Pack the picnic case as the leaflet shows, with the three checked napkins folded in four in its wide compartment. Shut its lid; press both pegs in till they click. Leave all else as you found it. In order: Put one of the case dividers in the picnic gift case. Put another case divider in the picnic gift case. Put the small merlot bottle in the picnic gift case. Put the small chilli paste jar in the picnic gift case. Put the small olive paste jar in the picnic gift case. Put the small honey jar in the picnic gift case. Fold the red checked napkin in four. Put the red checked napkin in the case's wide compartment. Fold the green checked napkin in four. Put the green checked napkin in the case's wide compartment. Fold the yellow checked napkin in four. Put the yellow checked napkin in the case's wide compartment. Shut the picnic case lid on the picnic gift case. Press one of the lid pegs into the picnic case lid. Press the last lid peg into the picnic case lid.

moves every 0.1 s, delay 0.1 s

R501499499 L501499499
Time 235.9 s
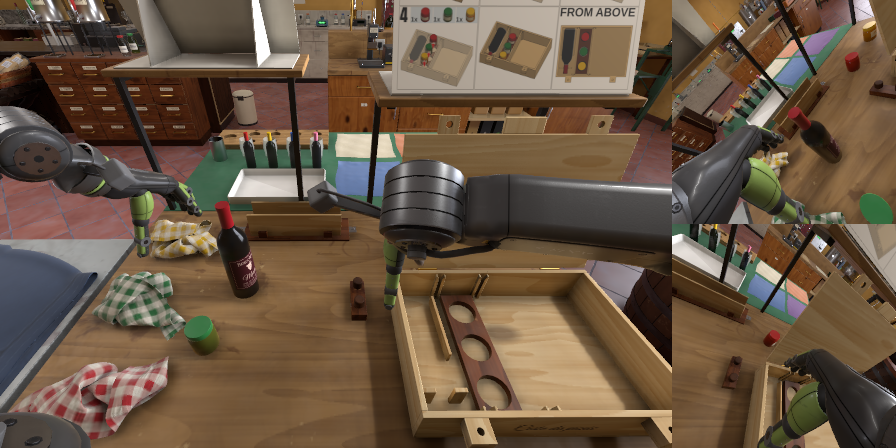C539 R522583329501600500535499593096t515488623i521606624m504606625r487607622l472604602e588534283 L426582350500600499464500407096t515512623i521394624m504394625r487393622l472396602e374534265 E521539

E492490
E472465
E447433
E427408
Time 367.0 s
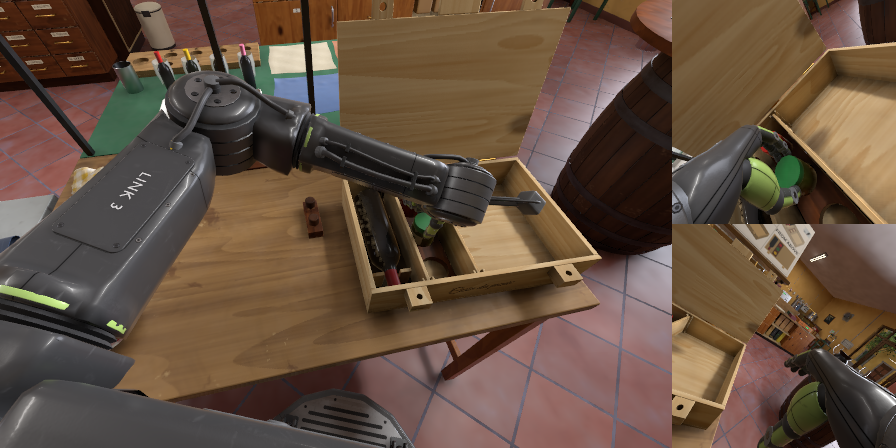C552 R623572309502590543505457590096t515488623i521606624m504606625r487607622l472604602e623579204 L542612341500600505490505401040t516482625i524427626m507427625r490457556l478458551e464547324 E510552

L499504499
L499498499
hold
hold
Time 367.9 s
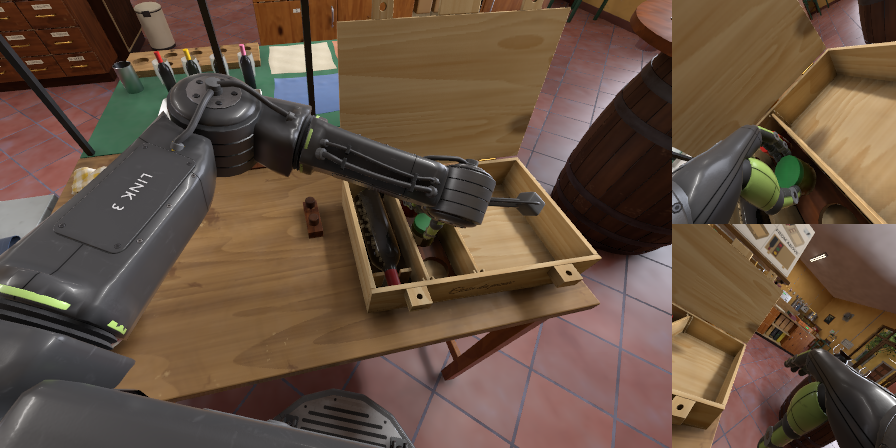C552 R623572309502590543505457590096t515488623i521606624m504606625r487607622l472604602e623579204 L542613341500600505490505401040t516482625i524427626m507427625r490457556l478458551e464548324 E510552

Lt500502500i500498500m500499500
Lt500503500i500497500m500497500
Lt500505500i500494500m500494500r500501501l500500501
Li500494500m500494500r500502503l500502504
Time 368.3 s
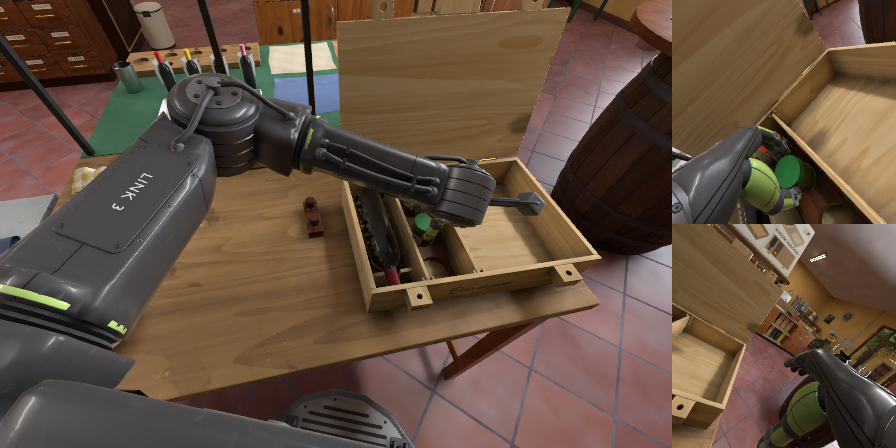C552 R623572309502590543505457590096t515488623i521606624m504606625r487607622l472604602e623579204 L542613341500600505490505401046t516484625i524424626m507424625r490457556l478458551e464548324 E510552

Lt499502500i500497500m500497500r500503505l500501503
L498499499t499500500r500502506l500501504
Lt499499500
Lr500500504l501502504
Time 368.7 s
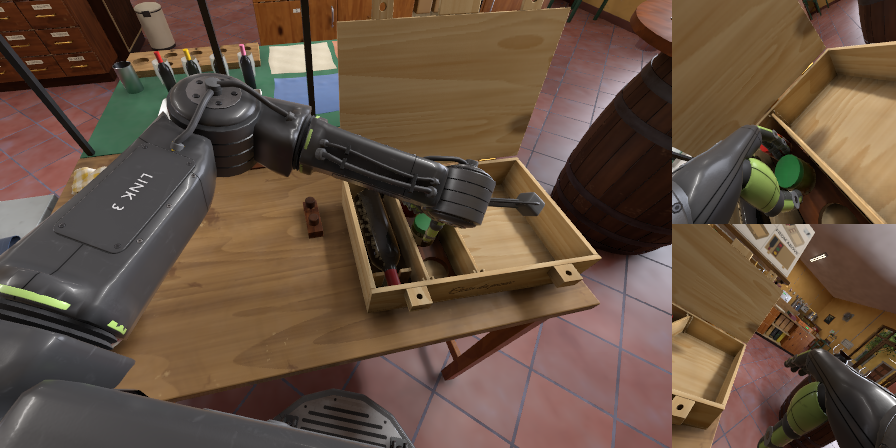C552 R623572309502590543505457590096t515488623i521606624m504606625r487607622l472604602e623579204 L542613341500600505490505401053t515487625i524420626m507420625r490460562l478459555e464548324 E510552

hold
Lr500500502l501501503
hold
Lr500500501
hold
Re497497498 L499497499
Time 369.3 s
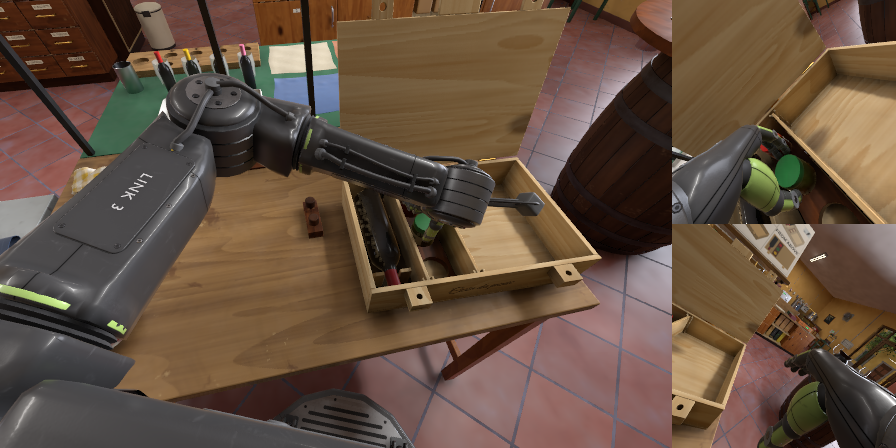C552 R623572309502590543505457590096t515488623i521606624m504606625r487607622l472604602e623579204 L542613341500600505490505401052t515487625i524420626m507420625r490460566l479461559e464548324 E510552

L499490499
L499484499
L499483499
L499484499
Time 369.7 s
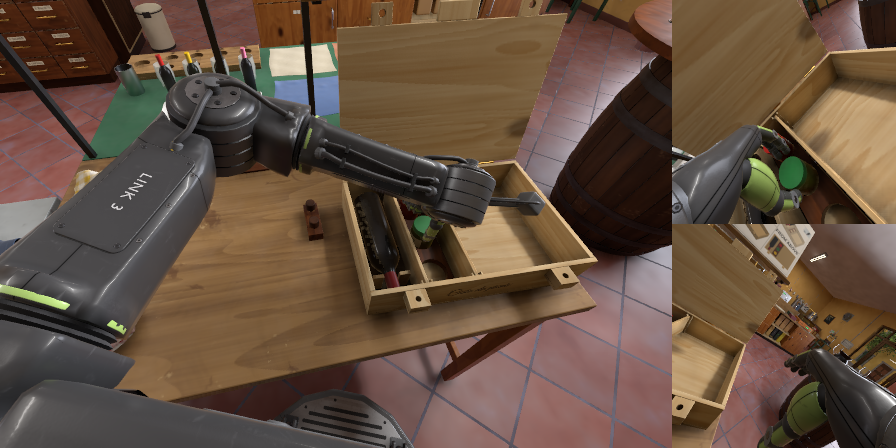C552 R623574309502590542505457590096t515488623i521606624m504606625r487607622l472604602e622581203 L542612341500600505490505401052t515487625i524420626m507420625r490460566l479461559e464547324 E510552

L499490499
hold
L499499500
hold
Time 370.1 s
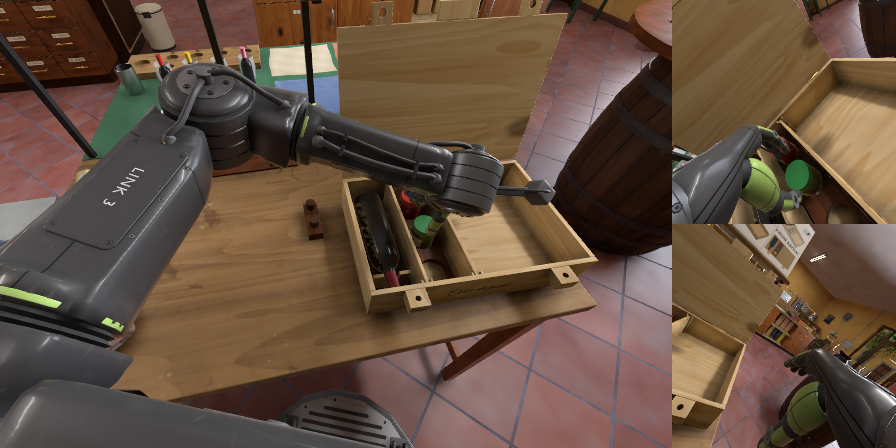C552 R623574309502590543505457590096t515488623i521606624m504606625r487607622l472604602e622580203 L542607341500600505490505401052t515487625i524420626m507420625r490460566l479461559e464545324 E510552

L499497500t500508500i499492500m500492500
L498488500t500514500i499486500m500486500
L494477500
L487466501500501498500e484480501
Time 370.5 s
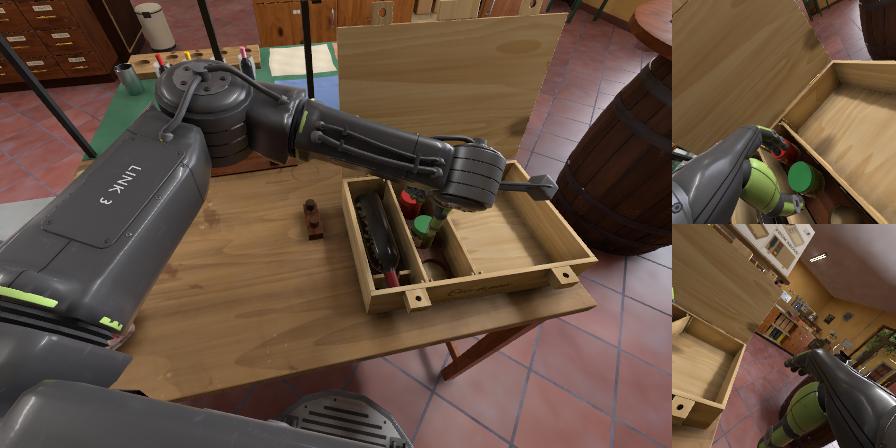C552 R623574309502590543505457590096t515488623i521606624m504606625r487607622l472604602e622580203 L542604341500600505490505401072t515496625i524409626m507410626r490460566l479461559e463544324 E510552

L478464502499503496500
L464472503499505494500
L453482504499506493500
L449489504499506493500e434500498
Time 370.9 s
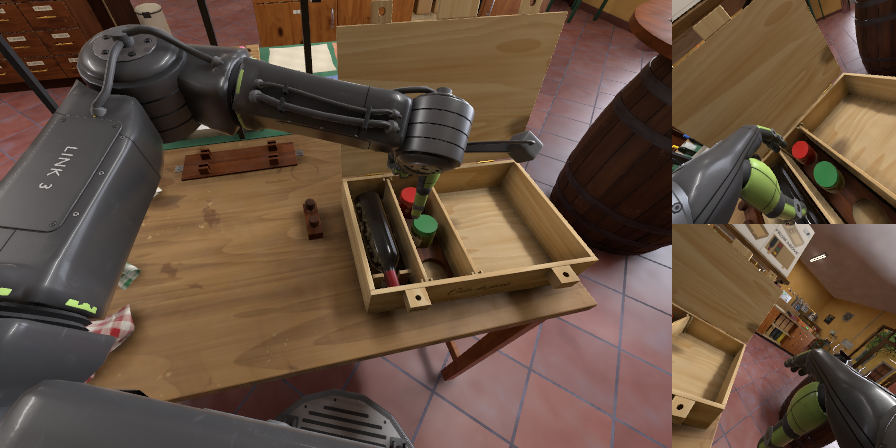C552 R623573309502590543505457590096t515488623i521606624m504606625r487607622l472604602e622580204 L530591342507600504485505401080t515501625i523406626m507406625r490460566l479461559e449537325 E510552

L450492504498506493500e436503492
L450493505498506493500e436506486
L451495505498505493500e437508480
L450497508498506493500e437510473
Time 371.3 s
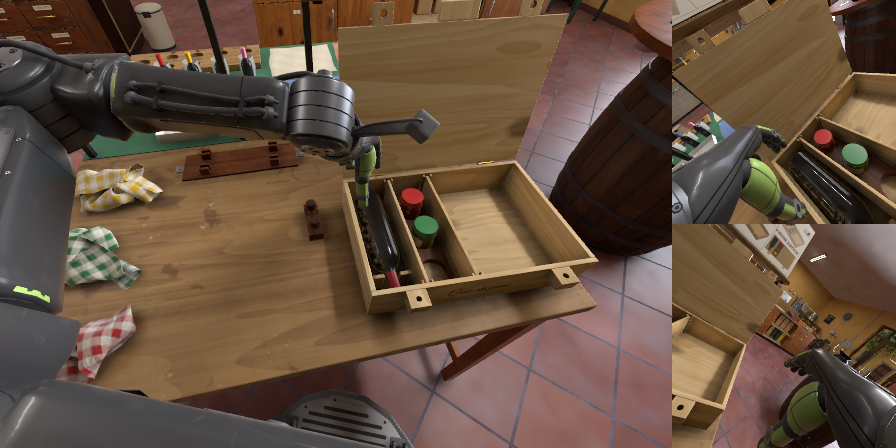C552 R624574309502590543505457590096t515488623i521606624m504606625r487607622l472604602e622581203 L510588344518598500477505403080t515501625i523406626m507406625r490460566l479461559e420539322 E510552

L452498512498506491500e440513468
L458499515497502488500
L464500518495499485500
L468502520495498484500
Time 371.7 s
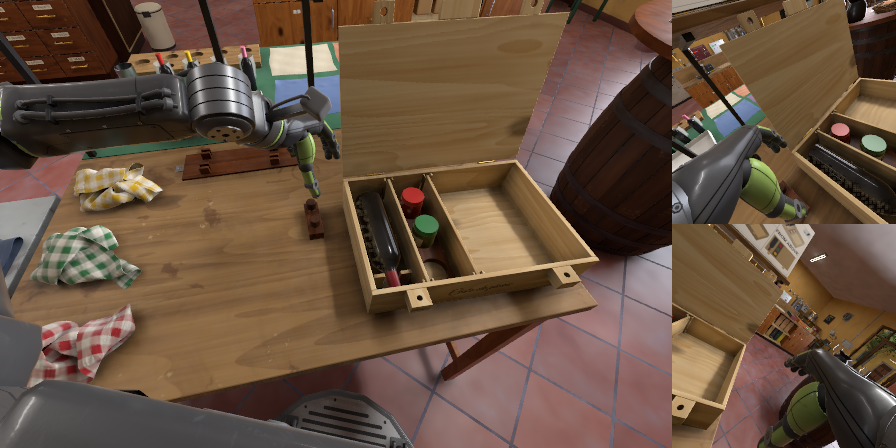C552 R624573309502590543505457590096t515488623i521606624m504606625r487607622l472604602e623580203 L491587350534594495472505404080t515501625i523406626m507406625r490460566l479461559e396544309 E510552

L468503521495498484500
L470504523495498484500
L471506525494497483500
L474507527494497483500
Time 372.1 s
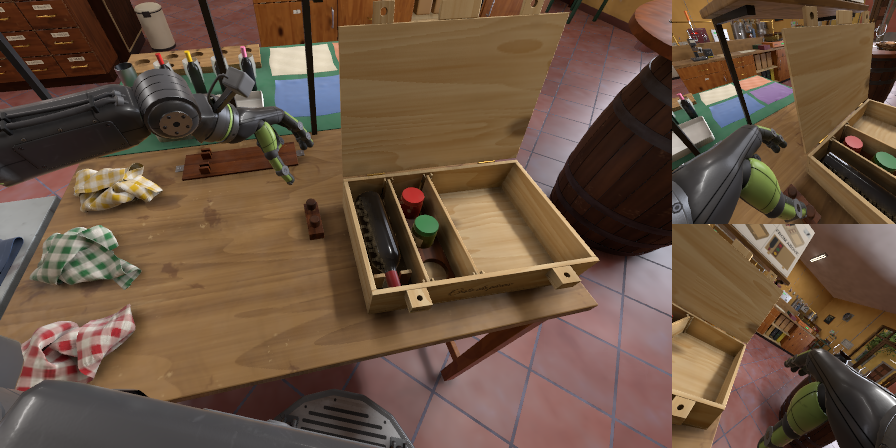C552 R624573309502590543505457590096t515488623i521606624m504606625r487607622l472604602e623580203 L479588359556582489476504403080t515501625i523406626m507406625r490460566l479461559e384550297 E510552

L476508529495497483500
L479509532495497484500
L483510531495498485500
L490508522497499488500
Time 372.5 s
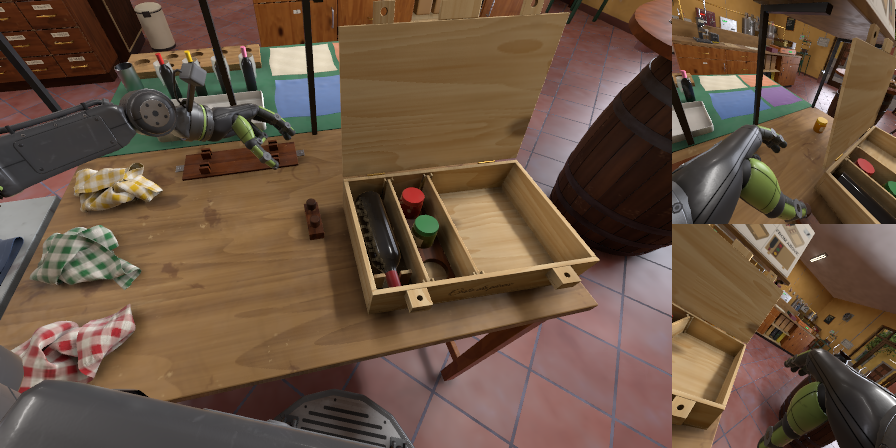C552 R624573309502590543505457590096t515488623i521606624m504606625r487607622l472604602e623580203 L470592373575565486481501402080t515501625i523406626m507406625r490460566l479461559e382556294 E510552

L495505512499499493500
L498501505500499497500
hold
hold
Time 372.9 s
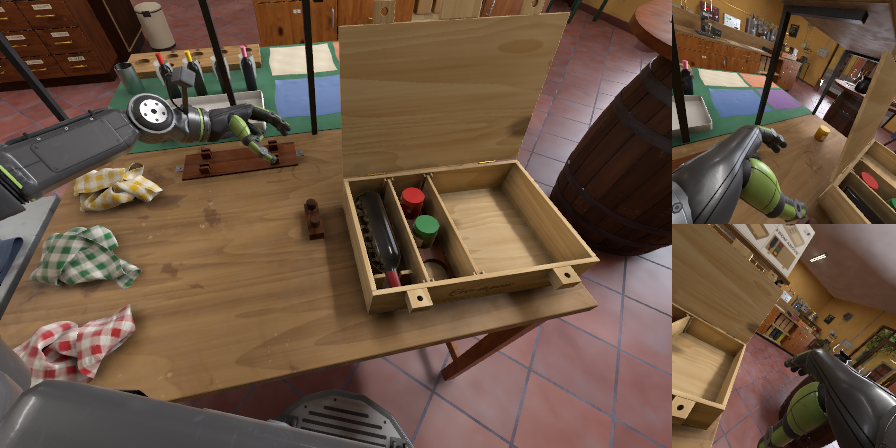C552 R624573309502590543505457590096t515488623i521606624m504606625r487607622l472604602e623580203 L468594378581557486483500401080t515501625i523406626m507406625r490460566l479461559e384562296 E510552

hold
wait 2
L501499499
hold
L501499499
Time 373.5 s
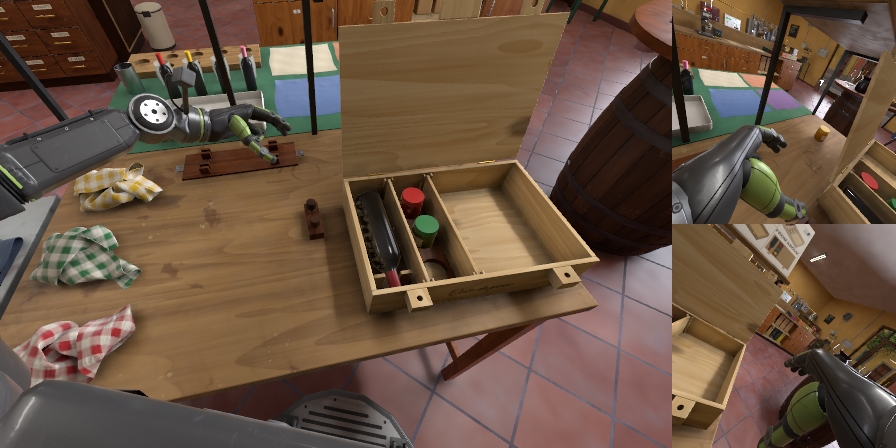C552 R624573309502590543505457590096t515488623i521606624m504606625r487607622l472604602e623580203 L468593378581557486483500401080t515501625i523406626m507406625r490460566l479461559e384561296 E510552

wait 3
L499499499
L498499499 B500500499
L497500499 B500500497
L496500499499499500500 B500500496
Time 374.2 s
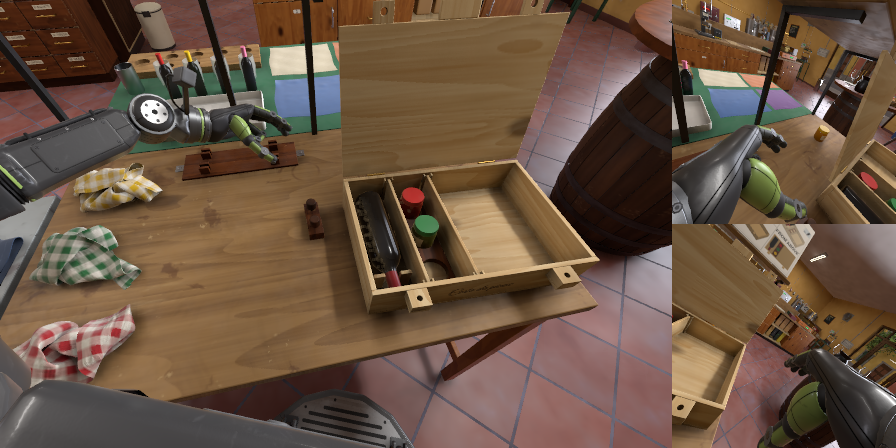C552 R624573309502590543505457590096t515488623i521606624m504606625r487607622l472604602e623580203 L468593377581557486483500401080t515501625i523406626m507406625r490460566l479461559e384561296 E510552

L494499498 B500501495
L493498498500499500500e496494496 B499501494
L492499498501498500500e496495496 B499501493
L491499498500498500500 B499500492
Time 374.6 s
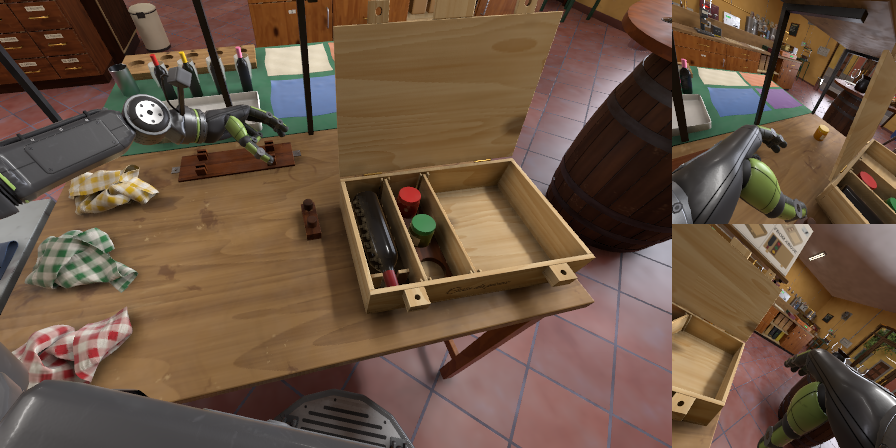C552 R624573309502590543505457590096t515488623i521606624m504606625r487607622l472604602e623580203 L466594377581557487484500401080t515501625i523406626m507406625r490460566l479461559e383560295 E510552

L491500497500498500500 B500500490
L490499497500498500500 B500501489
L489499497500498500500 B499501488
L487499497500498500500 B499501487
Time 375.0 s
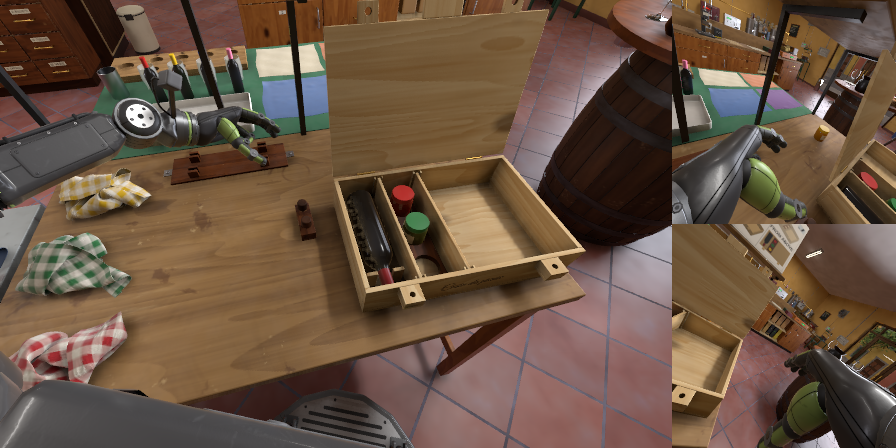C552 R624574309502590543505457590096t515488623i521606624m504606625r487607622l472604602e622580203 L462594376581558490487500401080t515501625i523406626m507406625r490460566l479461559e381560292 E510552

L487499496500497500500 B499501486
L487499496500497500500 B499501486
L485500495500497500500 B499501485
L484499495500497500500 B499502483
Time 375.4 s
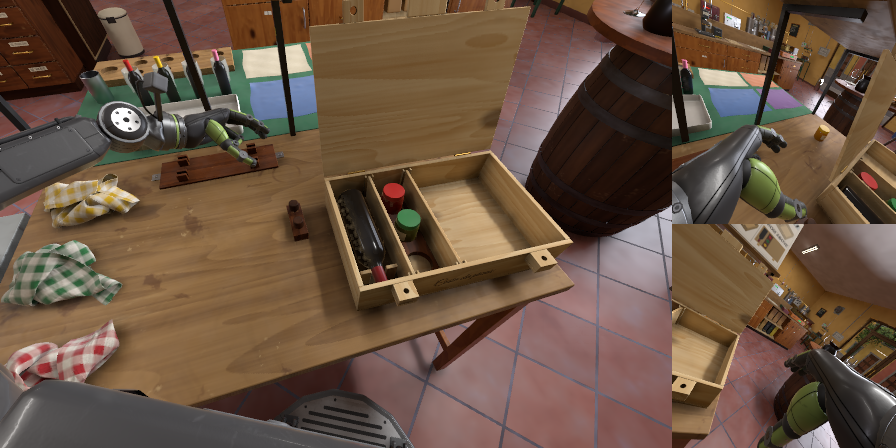C552 R624573309502590543505457590096t515488623i521606624m504606625r487607622l472604602e623580203 L457594375581558493491500400080t515501625i523406626m507406625r490460566l479461559e378559288 E510552

L483499495500497500500 B499502482
L483499494500496500500 B499501482
L482499493500496500500 B499501481
L482499493500496500500 B499502480
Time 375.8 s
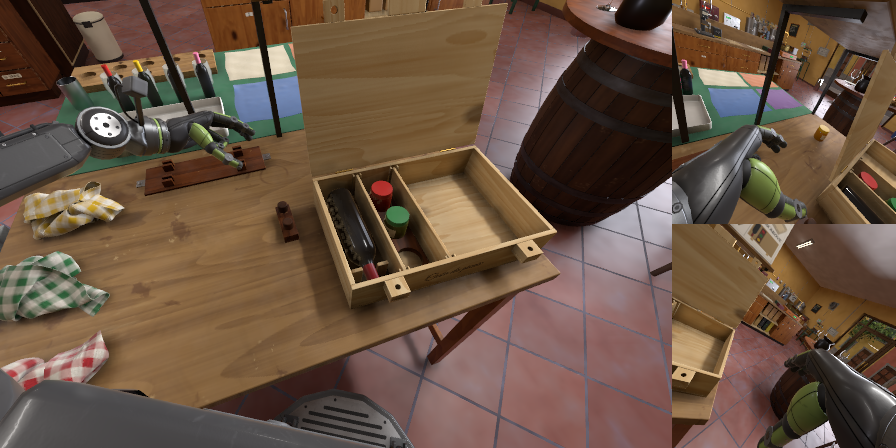C552 R624573309502590543505457590096t515488623i521606624m504606625r487607622l472604602e623580203 L450594373582557497497500400080t515501625i523406626m507406625r490460566l479461559e375558283 E510552

L482500493500496500500 B499502479
L481500493500496500500 B499501479
L481499492500496500500 B498501478
L481499491500496500500 B498502478
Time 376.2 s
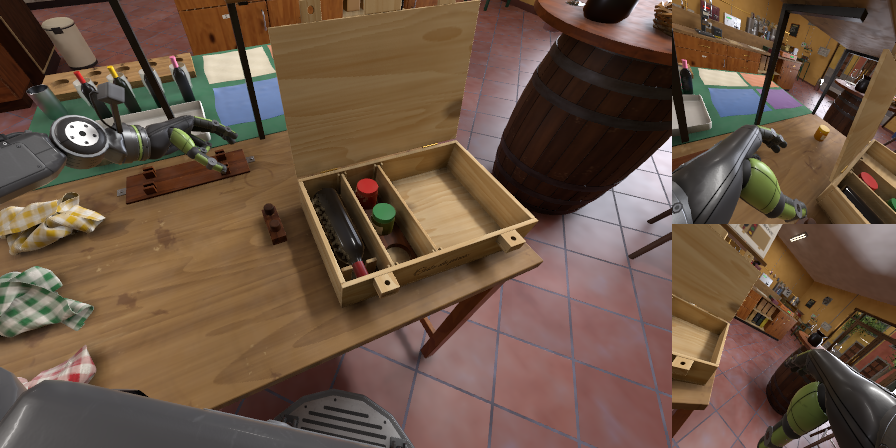C552 R624573309502590543505457590096t515488623i521606624m504606625r487607622l472604602e623580203 L442594370582557502503500400080t515501625i523406626m507406625r490460566l479461559e372556276 E510552

L480499490500496500500 B499502477
L479499490500496500500 B499502477
L479500491500495500500 B499502477
L480500490500495500500 B498502476
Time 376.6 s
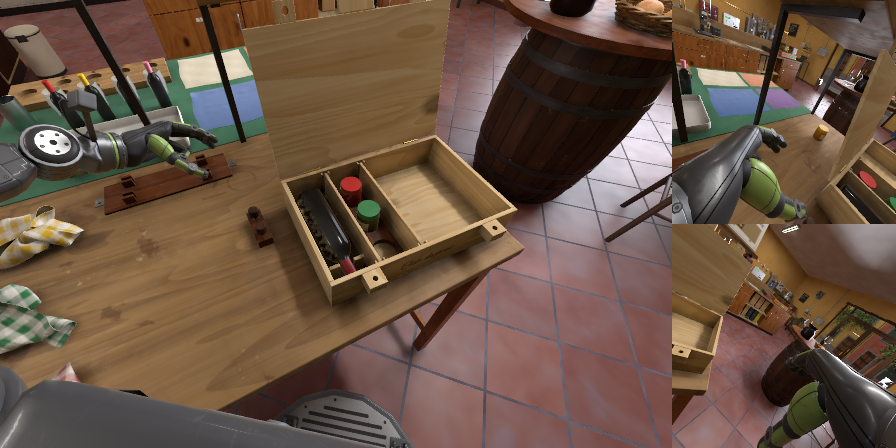C552 R624573309502590543505457590096t515488623i521606624m504606625r487607622l472604602e623580204 L433594366581558508510500400080t515501625i523406626m507406625r490460566l479461559e369553269 E510552

L480500488500496500500 B498502475
L480499488500496500500 B498502475
L480499488500495500500 B499502476
L480499488500495500500 B499502475
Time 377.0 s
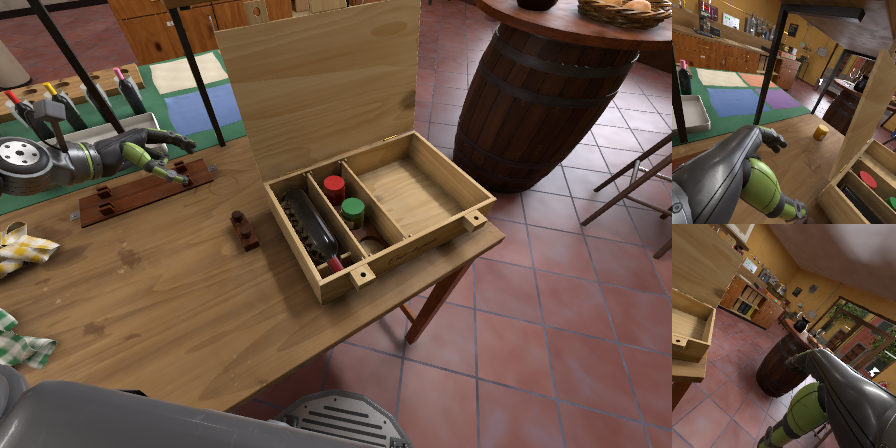C552 R624573309502590543505457590096t515488623i521606624m504606625r487607622l472604602e623580204 L424594362581558514517500401080t515501625i523406626m507406625r490460566l479461559e367549261 E510552

L480500488500495500500 B499502476
L480500488500495500500 B498502476
L481499487500495500500 B498502475
L481499486500496500500 B499502475
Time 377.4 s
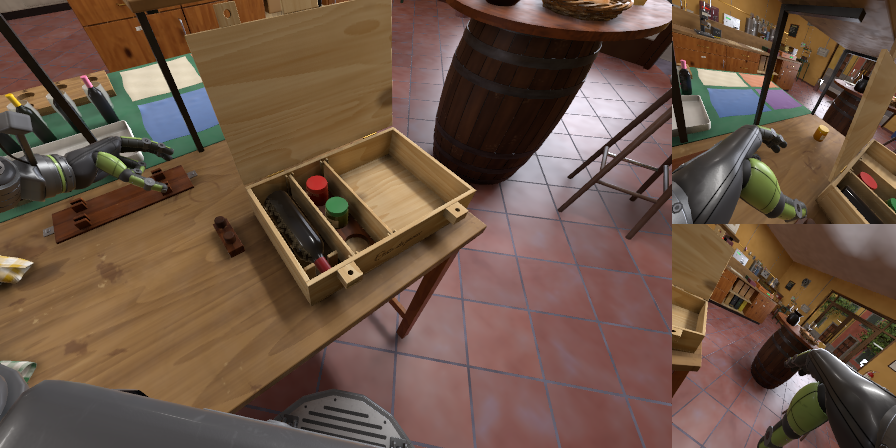C552 R624573309502590543505457590096t515488623i521606624m504606625r487607622l472604602e623580203 L415594356579558520525500403080t515501625i523406626m507406625r490460566l479461559e367546252 E510552

L481499486500496500500 B499502475
L482500487500495500500 B498502476
L483500486500495500500 B498502476
L483499485500496500500 B499502477
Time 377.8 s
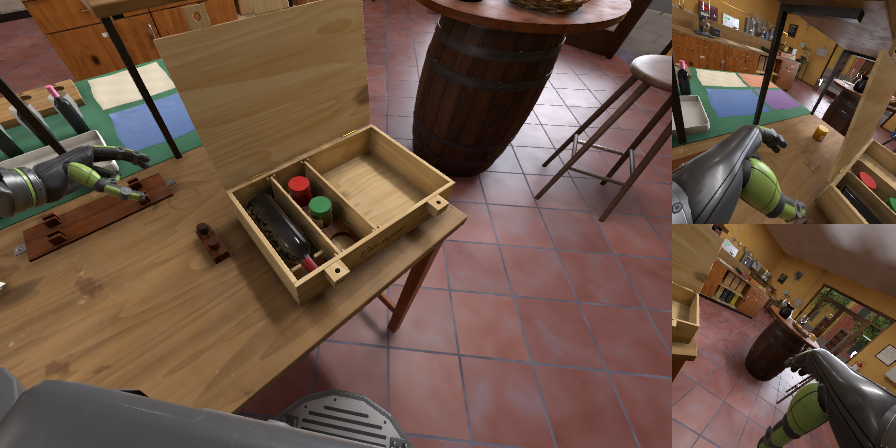C552 R624573309502590543505457590096t515488623i521606624m504606625r487607622l472604602e623580203 L407594350578558526532500405080t515501625i523406626m507406625r490460566l479461559e367544244 E510552

L484499486500496500500 B499502477
L485500487499496500500 B499501478
L485500487500496500500 B499501478
L485500486500496500500 B499502478
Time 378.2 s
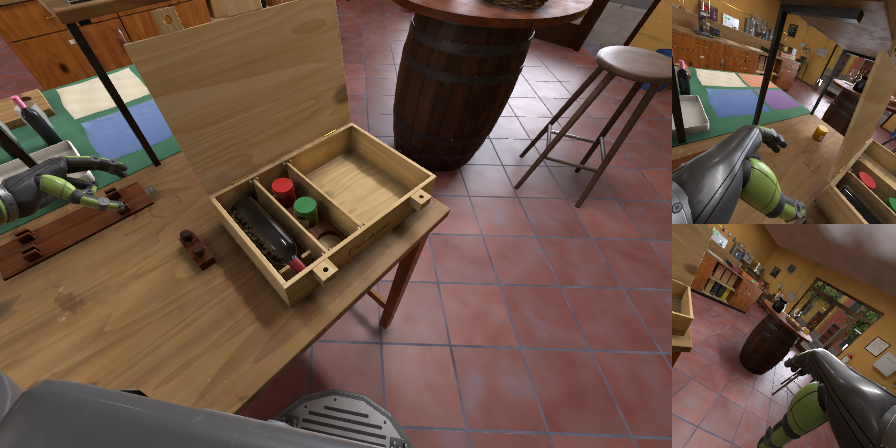C552 R624573309502590543505457590096t515488623i521606624m504606625r487607622l472604602e623580204 L399594344576557531538500407080t515501625i523406626m507406625r490460566l479461559e368543236 E510552

L486500486500496500500 B498502479
L487500487500496500500 B498502480
L488500487500496500500 B499501481
L488499488500496500500 B499501481
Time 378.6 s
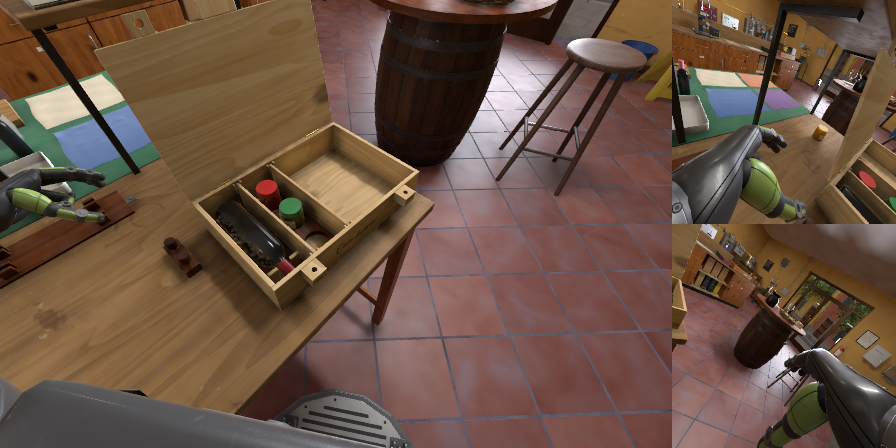C552 R624573309502590543505457590096t515488623i521606624m504606625r487607622l472604602e623580204 L393594338574557536544500410080t515501625i523406626m507406625r490460566l479461559e369543228 E510552

L489500489499497500500 B499501482
L490500489499497500500 B499502483
L490500489500497500500 B499502484
L491499490500497500500 B499501485
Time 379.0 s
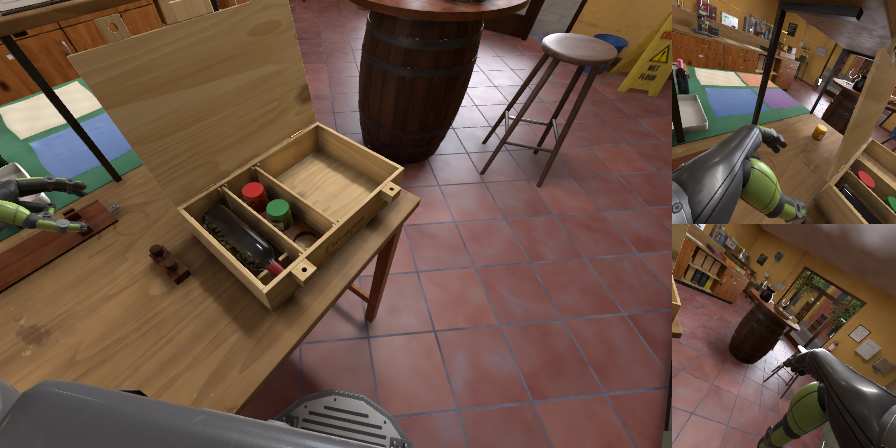C552 R624573309502590543505457590096t515488623i521606624m504606625r487607622l472604602e623580204 L388594333572558540549500413080t515501625i523406626m507406625r490460566l479461559e371542222 E510552

L491499490500497500500 B499501485
L493500491500497500500 B499501487
L494500492500498500500 B499501488
L494500493500498500500 B500501489
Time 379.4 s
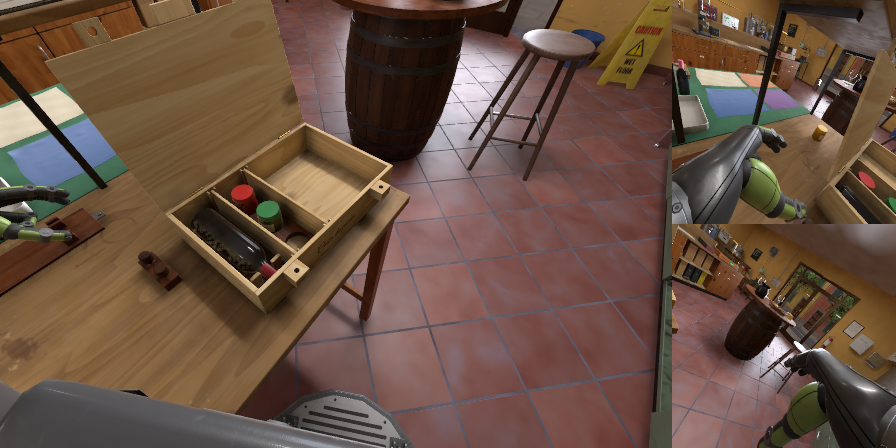C552 R624573309502590543505457590096t515488623i521606624m504606625r487607622l472604602e623581204 L384594328570557543553500415080t515501625i523406626m507406625r490460566l479461559e373543216 E510552

L494500493500498500500 B500501489
L495500494 B499501491
L496500495499499500500 B499500492
L497499495500498500500 B500500493
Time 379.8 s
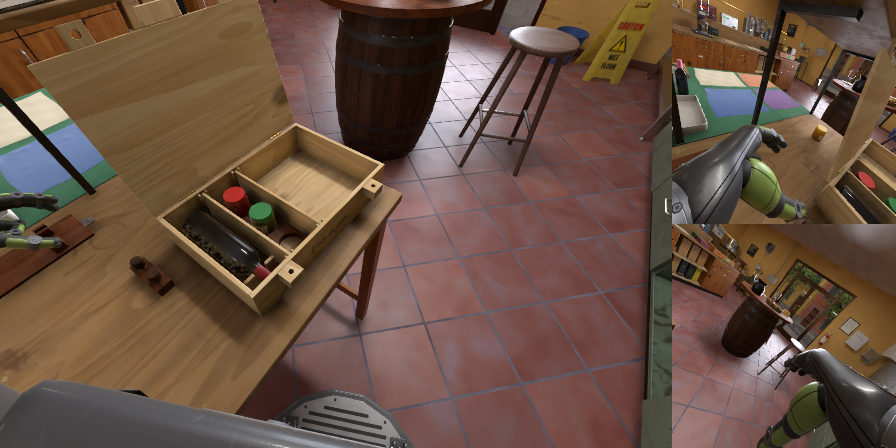C552 R624573309502590543505457590096t515488623i521606624m504606625r487607622l472604602e623580204 L381594325569557545555500416080t515501625i523406626m507406625r490460566l479461559e375543213 E510552

L498499497 B500500494
L498500499500499500500 B500501496
L498500499 B500501497
hold
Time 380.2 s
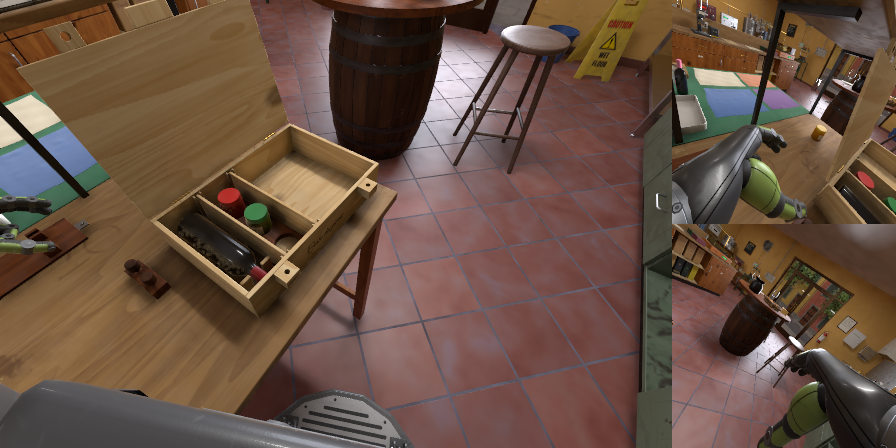C552 R624573310502590543505457590096t515488623i521606624m504606625r487607622l472604602e623580204 L380594323568557546556500417080t515501625i523406626m507406625r490460566l479461559e375543211 E510552

L500499500
hold
hold
L500500501
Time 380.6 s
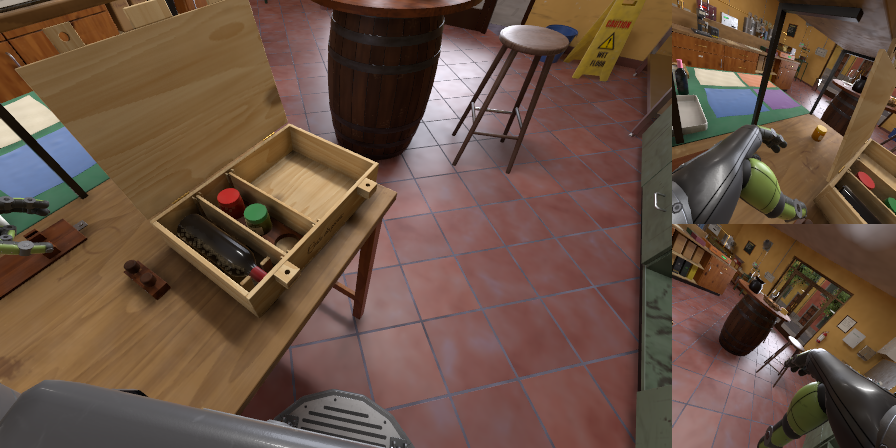C552 R624573310502590543505457590096t515488623i521606624m504606625r487607622l472604602e623580204 L379593323568557547557500418080t515501625i523406626m507406625r490460566l479461559e376543211 E510552

hold
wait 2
E506499
E528495
E561490
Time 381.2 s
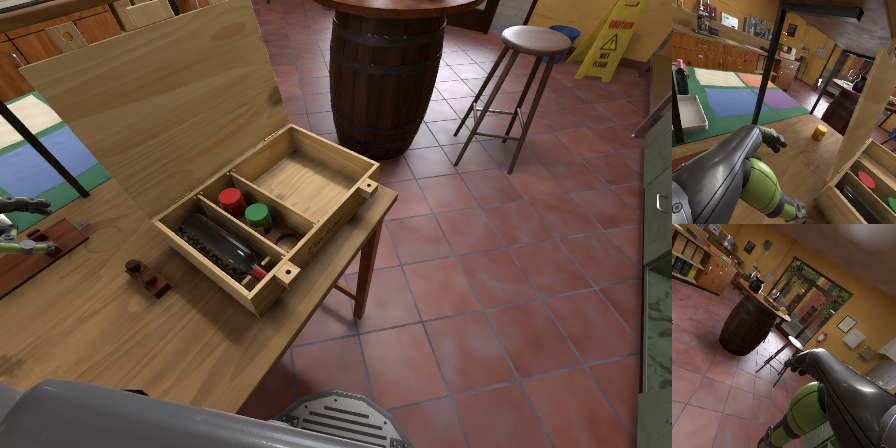C552 R625573308503590543506457590096t515488623i521606624m504606625r487607622l472604602e622580202 L381594324568557546555500417080t515501625i523406626m507406625r490460566l479461559e376543212 E511552

E594485
E617482
E623481
E612483
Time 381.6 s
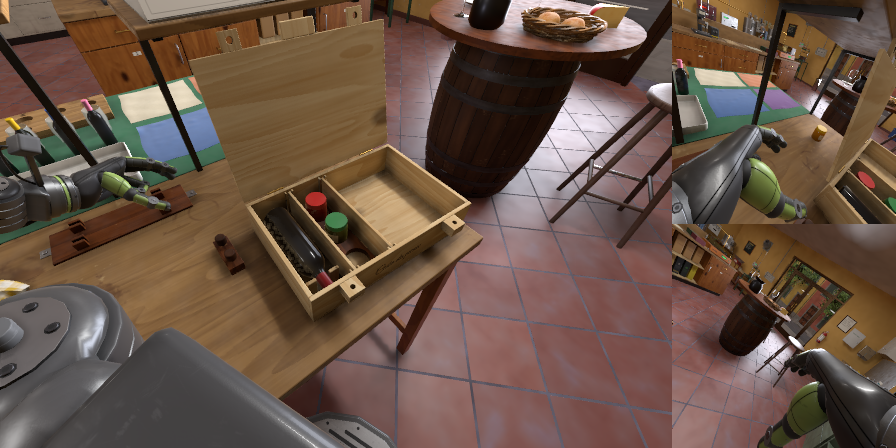C548 R644574252519590538541457581096t515488623i521606624m504606625r487607622l472604602e601582156 L425595362581557515519500402080t515501625i523406626m507406625r490460566l479461559e377544261 E534548

E586487
hold
hold
hold
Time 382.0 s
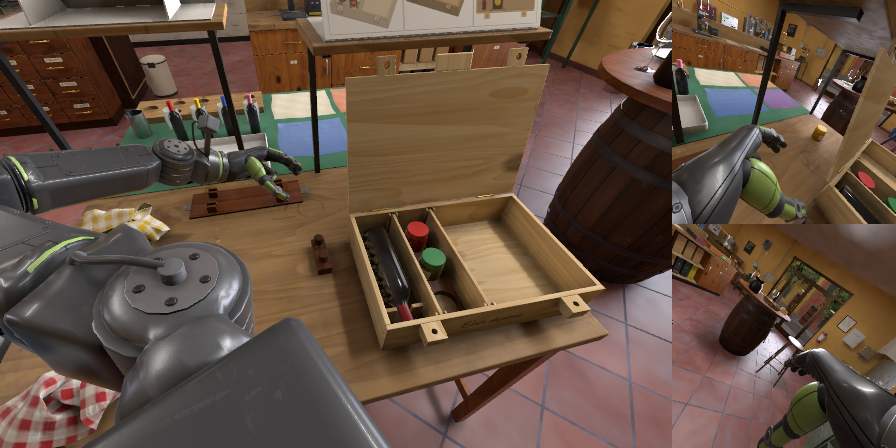C545 R642575200531590529566457562096t515488623i521606624m504606625r487607622l472604602e568583124 L475596379581557486483500401080t515501625i523406626m507406625r490460566l479461559e395545301 E554545

hold
hold
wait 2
L504501507500499501500
L507502515500498503500e505499514
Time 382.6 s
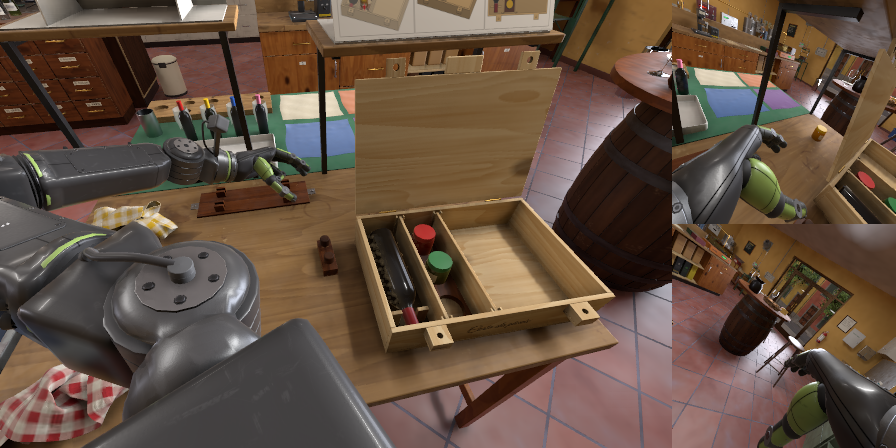C545 R641575197532590529567457561096t515488623i521606624m504606625r487607622l472604602e566583123 L477596379581557485482500402080t515501625i523406626m507406625r490460566l479461559e396545302 E555545

L512503525500497505500e508497522
L517505531501495506500e514492531
L522505533501494507500e519484535
L525506531501495507500e525479538
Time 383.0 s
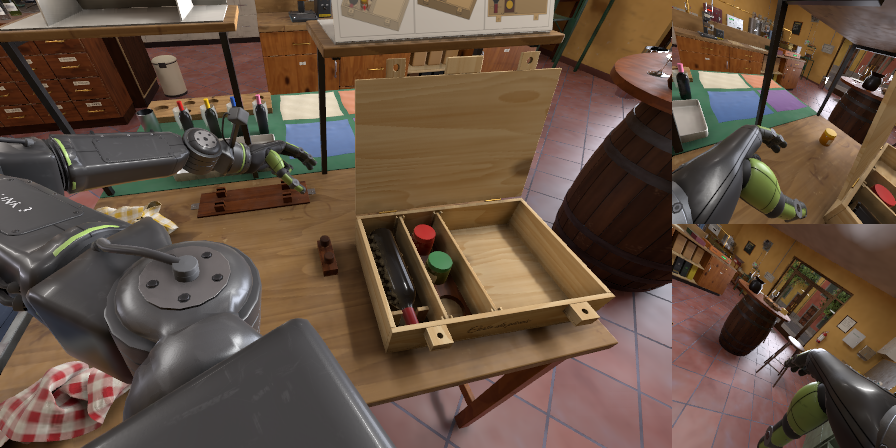C545 R642575197532590529567457561096t515488623i521606624m504606625r487607622l472604602e566583123 L482598389578562489487500401080t515501625i523406626m507406625r490460566l479461559e400544312 E555545

L528507528501497503500
L530509525500499499500
L531508524500500497500
L531509523500500497500
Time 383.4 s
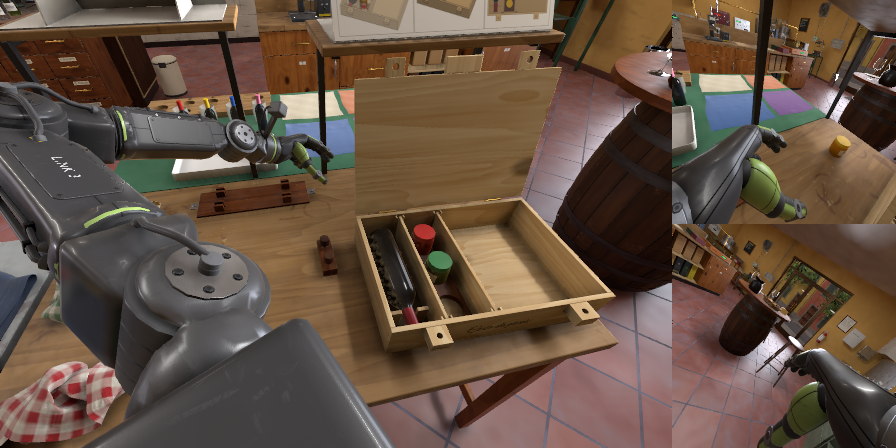C545 R641575197532590529567457561096t515488623i521606624m504606625r487607622l472604602e566583123 L493601402575566493491500400080t515501625i523406626m507406625r490460566l479461559e410540328 E555545

L532509520500500497500
L532509517500500498500
L526506512500500498500
L516504507
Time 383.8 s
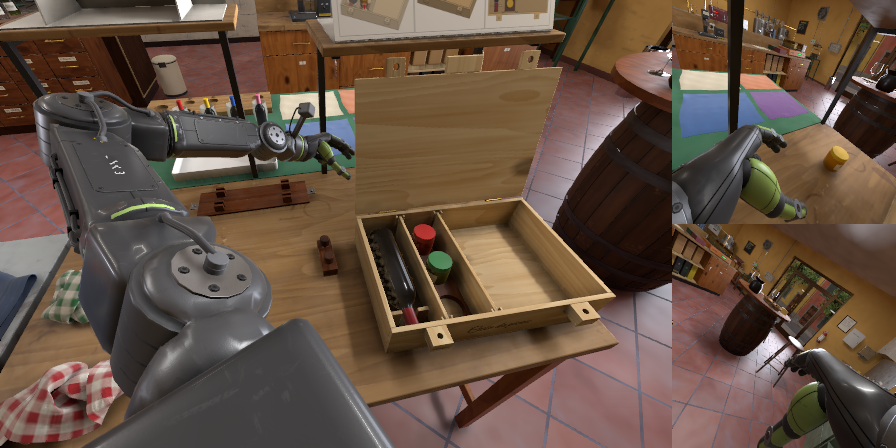C545 R641575197532590529567457561096t515488623i521606624m504606625r487607622l472604602e566583123 L507605411578563492490500400080t515501625i523406626m507406625r490460566l479461559e420547339 E555545

L507501503
hold
hold
L505500501500501499500
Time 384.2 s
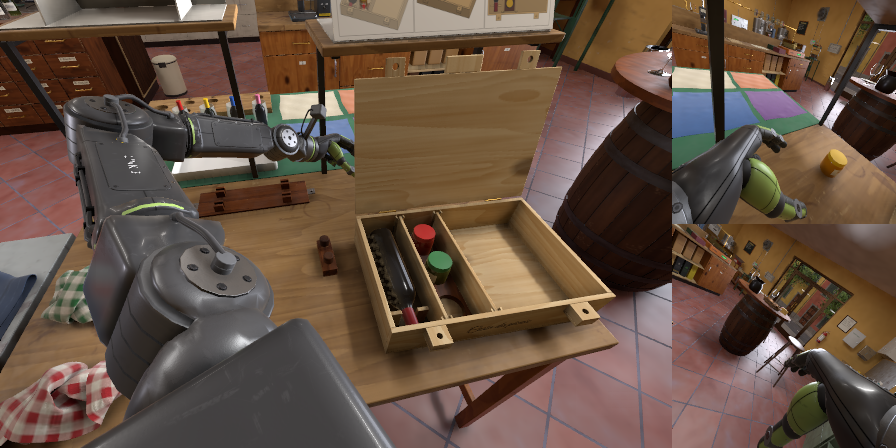C545 R641575197532590529567457561096t515488623i521606624m504606625r487607622l472604602e566583123 L511606412578562492490500400080t515501625i523406626m507406625r490460566l479461559e423549342 E555545

L512502502500502499500
L521504505500504499500
L526506506500505498500
L529506507499504497500
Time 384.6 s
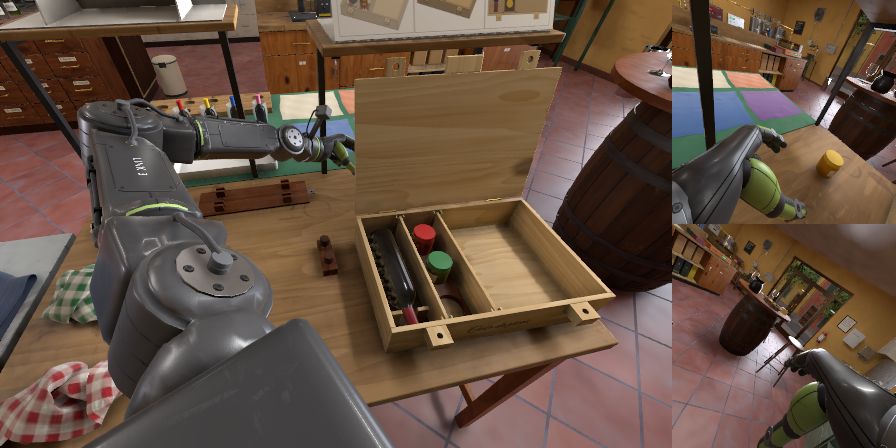C545 R641575197532590529567457561096t515488623i521606624m504606625r487607622l472604602e566583123 L516607414579561489487500401080t515501625i523406626m507406625r490460566l479461559e426552344 E555545

L529506507499504498500
L528505507500505498500
L528505507500505498500
L528506506500504498500
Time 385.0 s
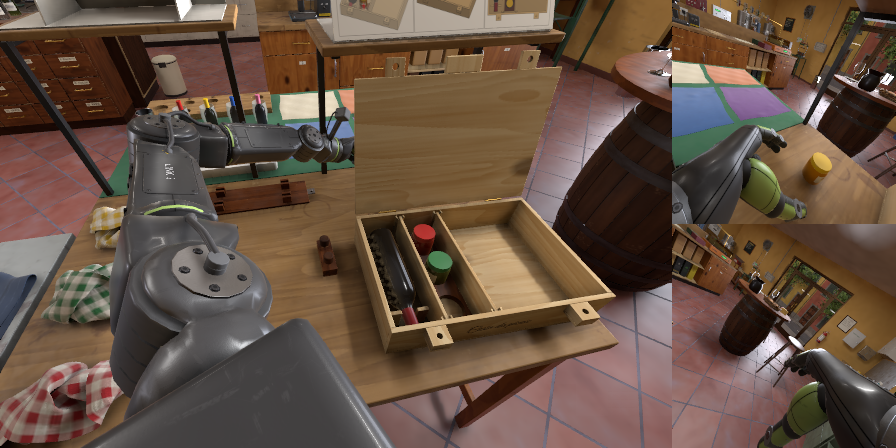C545 R641575197532590529567457561096t515488623i521606624m504606625r487607622l472604602e566583123 L529610416580558483480500402080t515501625i523406626m507406625r490460566l479461559e435559349 E555545

L527506506500504498500e524523506
L520504504500503498500e519518505
L511504503e512510503
L506499501500501499500
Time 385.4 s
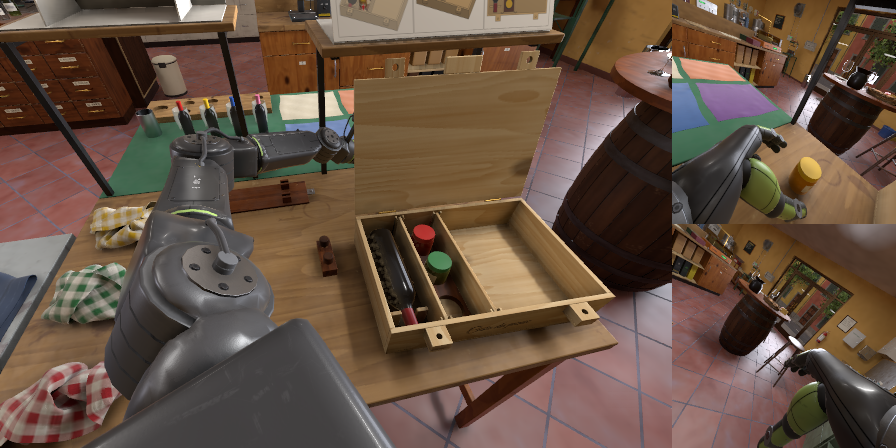C545 R641576197532590528567457561096t515488623i521606624m504606625r487607622l472604602e566583123 L540613419580555478473500404080t515501625i523406626m507406625r490460566l479461559e445567352 E555545

hold
hold
hold
L502501500t500497500i500504500m500504500
